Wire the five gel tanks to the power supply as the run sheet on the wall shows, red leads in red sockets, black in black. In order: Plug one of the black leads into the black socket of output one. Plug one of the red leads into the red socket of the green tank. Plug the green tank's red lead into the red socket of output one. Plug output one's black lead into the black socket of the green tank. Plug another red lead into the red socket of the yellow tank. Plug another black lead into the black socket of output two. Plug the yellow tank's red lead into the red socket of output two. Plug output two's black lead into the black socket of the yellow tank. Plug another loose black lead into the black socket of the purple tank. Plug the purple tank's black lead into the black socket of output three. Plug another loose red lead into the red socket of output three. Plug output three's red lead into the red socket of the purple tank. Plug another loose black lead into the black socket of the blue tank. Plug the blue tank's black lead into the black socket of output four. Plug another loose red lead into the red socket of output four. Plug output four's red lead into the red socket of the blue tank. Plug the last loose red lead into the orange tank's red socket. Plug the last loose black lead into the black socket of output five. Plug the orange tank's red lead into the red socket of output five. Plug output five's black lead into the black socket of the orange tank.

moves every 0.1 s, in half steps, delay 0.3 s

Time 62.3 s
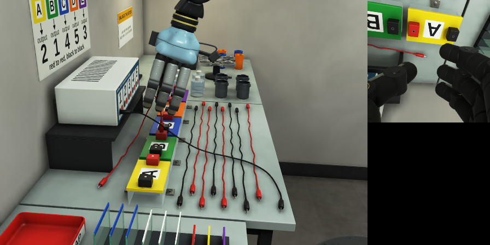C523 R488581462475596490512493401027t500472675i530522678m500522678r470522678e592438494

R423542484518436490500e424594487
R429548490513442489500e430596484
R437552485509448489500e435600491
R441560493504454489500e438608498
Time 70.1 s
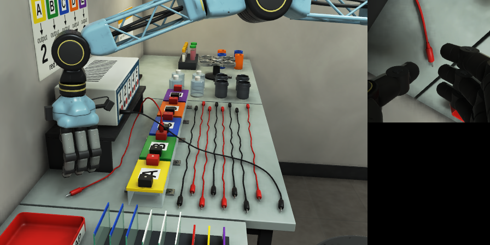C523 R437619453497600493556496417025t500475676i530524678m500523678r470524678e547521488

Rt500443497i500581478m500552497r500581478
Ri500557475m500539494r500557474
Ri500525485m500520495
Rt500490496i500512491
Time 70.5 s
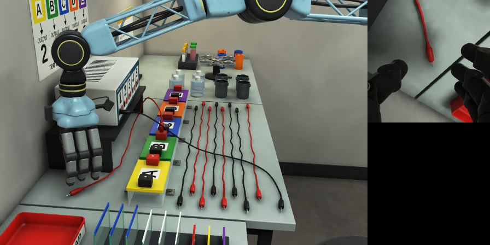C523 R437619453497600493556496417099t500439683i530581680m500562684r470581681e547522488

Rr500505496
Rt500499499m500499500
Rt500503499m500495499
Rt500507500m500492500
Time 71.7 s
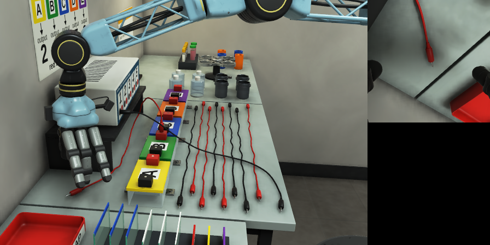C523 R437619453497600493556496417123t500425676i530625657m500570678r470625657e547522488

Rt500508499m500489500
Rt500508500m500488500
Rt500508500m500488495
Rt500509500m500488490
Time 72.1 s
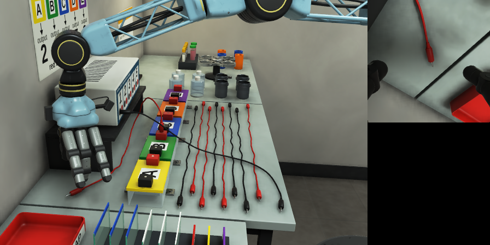C523 R437619453497600493556496417098t500434676i530625657m500555678r470625657e547522488

Rt500510500m500489486
Rt500510500m500490487
Rt500509499m500490492
Rt500510494m500490496
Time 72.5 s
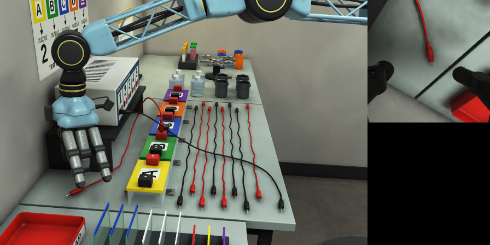C523 R437619453497600493556496417076t500441676i530625657m500541671r470625657e547522488

Rt500511489m500491499
Rt500511485m500490499
Rt500510487m500494500
Rt500510492m500495500
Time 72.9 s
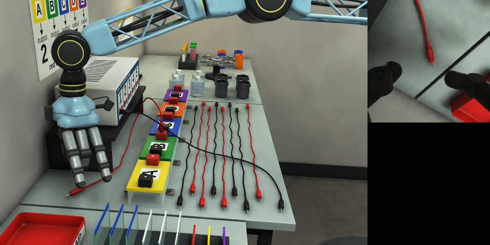C523 R437619453497600493556496417048t500455671i530625657m500527660r470625657e547522488

Rt500508496m500496500
Rt500506499
Rt500505501
Rt500506501
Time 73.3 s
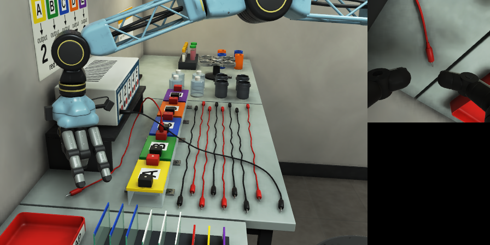C523 R437619453497600493556496417029t500468657i530625657m500520660r470625657e547522488

Rt500506500
Rt500505500
Rt500505500
Rt500501499m500497499r500499501
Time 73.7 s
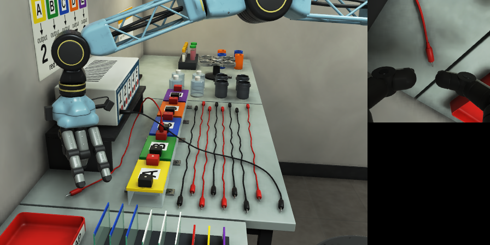C523 R437619453497600493556496417021t500474658i530625657m500518660r470625657e547522488

Rt500505497i500497503m500491495r500495505
Rt500502500i500499500m500501500r500500501
Ri500500499m500503501r500501499
Ri500502498
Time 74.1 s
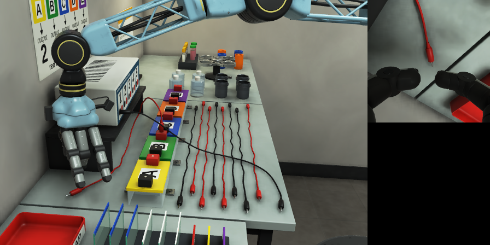C523 R437619453497600493556496417016t500478658i530625657m500517660r470625657e547522488

hold
Rr500503497
hold
hold
hold
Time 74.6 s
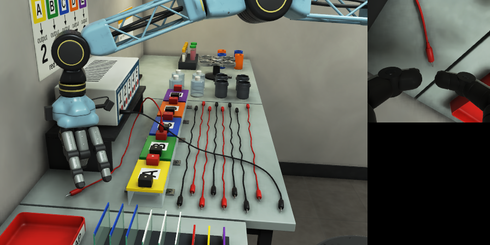C523 R437619453497600493556496417015t500479658i530625656m500518660r470622659e547522488

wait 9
R500502500
R500506500
R499512497500498500500
R499516497499496502500
R501518498499494502500
R501516498497494501500
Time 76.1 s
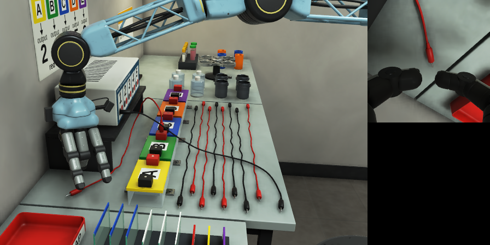C523 R437621453497600493556496418015t500479658i530625657m500518660r470622659e547523487

R499518497498496499500
R498518499498496499500
R499514497499496502500
R501510498499496502500
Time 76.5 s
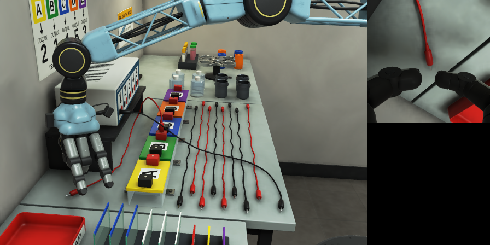C523 R437624452497600492559495420015t500479658i530625657m500518660r470622659e547525488

R501508498
R498508499500498500500
hold
hold
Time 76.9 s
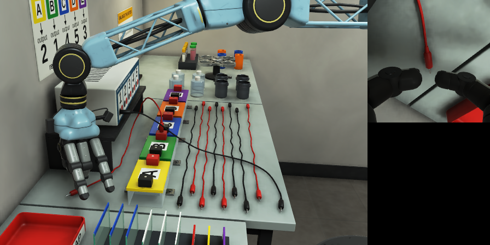C523 R437627452497600491562495421015t500479658i530625657m500518660r470622659e547528488

hold
hold
R508512507
R512526514498498499500
R513538517497496501500
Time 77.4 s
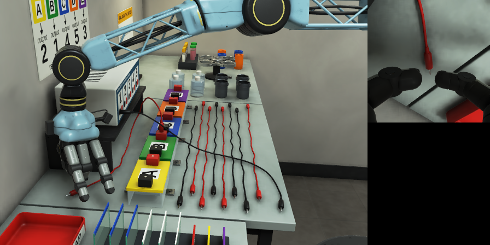C523 R436628452497600491562495422015t500479658i530625657m500518660r470622659e547530487

R511546513
R509540505
R503530502
R499514502
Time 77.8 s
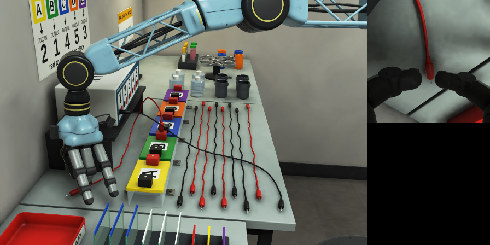C523 R438633454497599490563495423015t500479658i530625657m500518660r470622659e547527490

R500504500
hold
hold
R499504497t500502500m500499500r500503498
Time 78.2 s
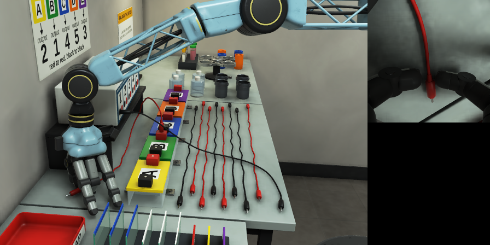C523 R439639455496599490564495423015t500480658i530625657m500518660r470622659e546530491

R498506496t500505500m500496500
hold
Rm500496501
R501504498t500503501m500496501
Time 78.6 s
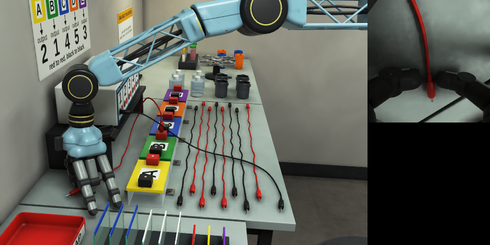C523 R439640454496599490564495423015t500480658i530625657m500518660r470623659e546530490

Rt500503501m500501500
Rt500501499i500499501m500495497r500499501
Rt500508495i500494505m500484490r500494505
Rt500513490i500493506m500474482r500493506
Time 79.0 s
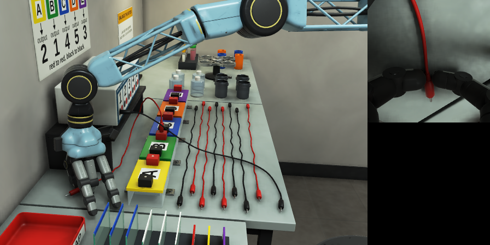C523 R439640454496599490564495423006t500484657i530625657m500514660r470624657e546531490

Rt500516490i500492506m500474482r500492506
Rt500515491i500506495m500477485r500506495
Ri500509492
Ri500512489m500477484
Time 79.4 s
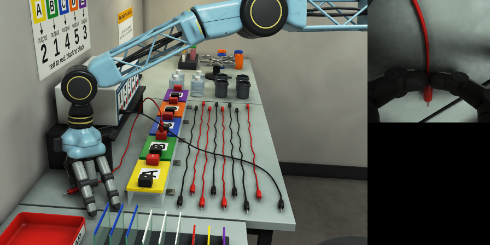C523 R439640454496599490564495423000t500487656i530620660m500509657r470620661e546532490

Ri500503497
hold
hold
Ri500500499
